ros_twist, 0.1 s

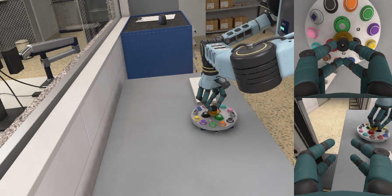R 215 -250 110, -9 96 -27, 100 9 0, 30, tips 19 -23 131, 19 23 131, -19 23 131, -19 -23 131. L 365 -27 63, 0 0 -100, 90 43 0, 18, tips 18 17 130, 19 -18 131, -19 -5 126, -19 5 126. Base. Camera 540 767 531, 7 -88 -46, -99 -2 -11

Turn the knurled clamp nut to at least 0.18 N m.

right_twist: {linear: {x: 0.000, y: 0.000, z: 0.000}, angular: {x: 0.00, y: 0.00, z: 0.00}}
right_gripper: {position: 0.029}
right_thumb: {thumb_x: 0.000, thumb_y: 0.000, thumb_z: 0.000}
right_index: {index_x: 0.000, index_y: 0.000, index_z: 0.000}
right_middle: {middle_x: 0.000, middle_y: 0.000, middle_z: 0.000}
right_ring: {ring_x: 0.000, ring_y: 0.000, ring_z: 0.000}
left_twist: {linear: {x: -0.039, y: 0.001, z: -0.001}, angular: {x: 0.01, y: 0.00, z: -2.04}}
left_gripper: {position: 0.003}
left_thumb: {thumb_x: 0.000, thumb_y: 0.000, thumb_z: 0.000}
left_index: {index_x: 0.000, index_y: 0.000, index_z: 0.000}
left_middle: {middle_x: 0.000, middle_y: 0.000, middle_z: 0.000}
left_ring: {ring_x: 0.000, ring_y: 0.000, ring_z: 0.000}
cmd_vel: {linear: {x: 0.000, y: 0.000}, angular: {z: 0.00}}
